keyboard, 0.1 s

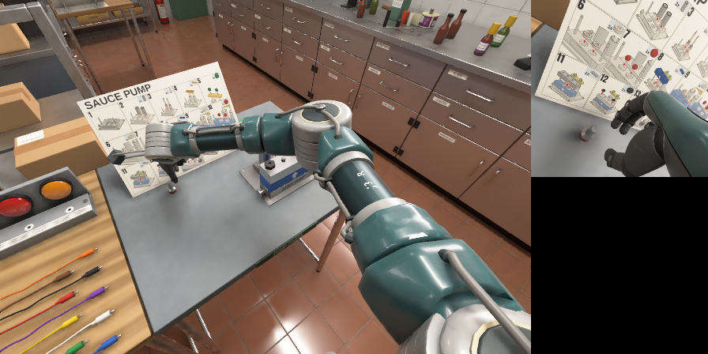R -268 530 475, -3 100 -2, -35 1 94, 28, tips 15 25 124, 24 68 126, 6 68 125, -10 40 65, -22 39 59. Base. Head -23 49. Camera 1469, 0 75 66, 100 0 0

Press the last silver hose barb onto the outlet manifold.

> a7 f3 s1 x1
